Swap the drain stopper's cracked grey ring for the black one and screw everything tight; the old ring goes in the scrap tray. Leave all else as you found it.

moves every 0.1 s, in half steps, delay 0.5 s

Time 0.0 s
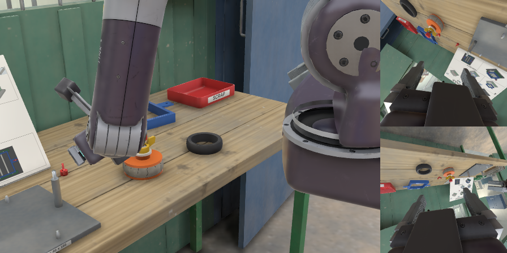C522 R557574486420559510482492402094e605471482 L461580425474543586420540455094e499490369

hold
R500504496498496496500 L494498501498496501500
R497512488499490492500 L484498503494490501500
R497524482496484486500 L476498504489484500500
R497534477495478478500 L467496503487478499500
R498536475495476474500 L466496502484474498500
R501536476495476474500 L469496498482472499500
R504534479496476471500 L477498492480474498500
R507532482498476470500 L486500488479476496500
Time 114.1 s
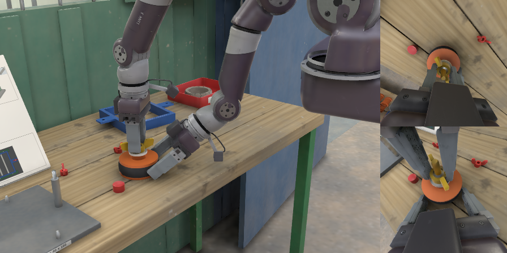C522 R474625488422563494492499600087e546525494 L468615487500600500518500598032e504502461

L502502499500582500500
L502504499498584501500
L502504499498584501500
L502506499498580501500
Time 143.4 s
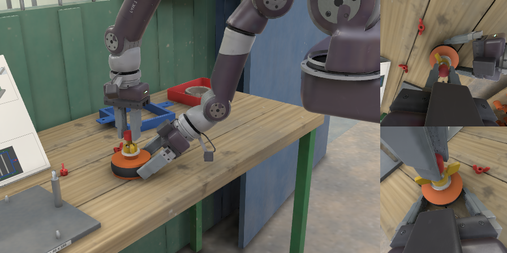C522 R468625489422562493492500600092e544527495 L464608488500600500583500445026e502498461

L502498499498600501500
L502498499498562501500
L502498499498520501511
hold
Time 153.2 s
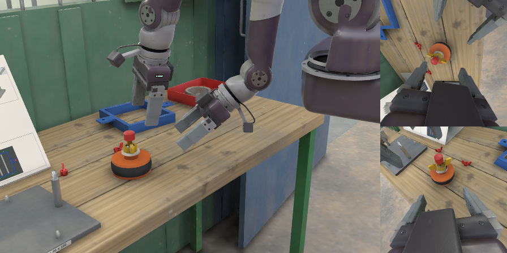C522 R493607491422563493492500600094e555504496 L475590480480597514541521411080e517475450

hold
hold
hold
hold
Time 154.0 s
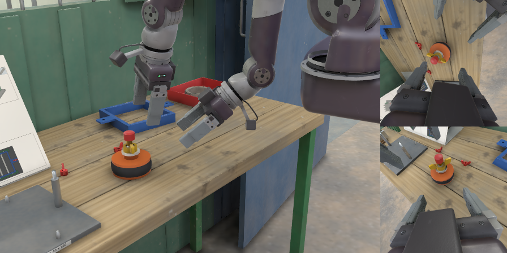C522 R493606491422563493492500600094e555503496 L475590480480597514541522412080e517475450

hold
hold
hold
hold
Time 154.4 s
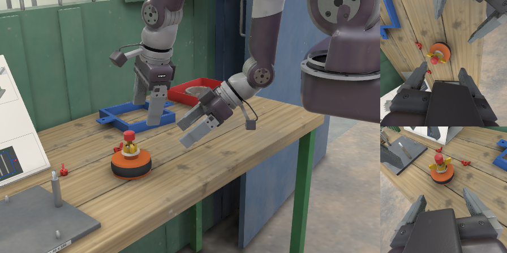C522 R493606491422563493492500600094e555503496 L475590480480597514541522412080e517475450

done
